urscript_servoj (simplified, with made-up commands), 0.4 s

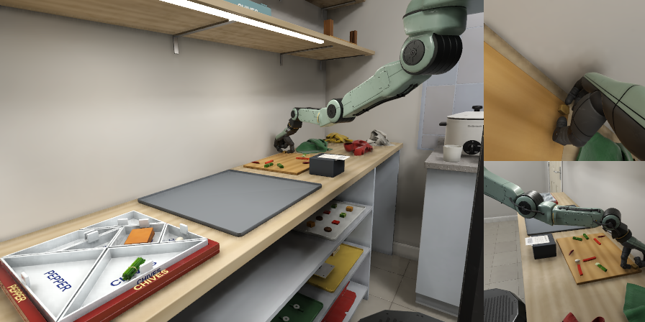R joints 32 60 32 5 -52 -29, 804 -429 14, -2 -24 -97, 99 -15 1, 19, tips 22 29 129, 23 82 130, 8 52 89, -13 48 79. Torso joints 539. Base. Camera -51 997 333, 63 -75 -21, -77 -63 -4
servoj([0.5524, 1.0498, 0.5519, 0.0792, -0.9107, -0.5143])
rq_move(212)
set_thumb([0.022, 0.029, 0.129])
set_index([0.023, 0.082, 0.130])
set_middle([0.008, 0.052, 0.089])
set_ring([-0.013, 0.048, 0.079])
set_torso([0.539])
set_base([0.000, 0.000, 0.0000])

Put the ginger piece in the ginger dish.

servoj([0.5448, 1.0823, 0.4818, 0.0628, -0.8912, -0.5039])
rq_move(226)
set_thumb([0.022, 0.034, 0.129])
set_index([0.024, 0.078, 0.131])
set_ring([-0.013, 0.048, 0.080])
set_base([0.000, 0.000, 0.0002])
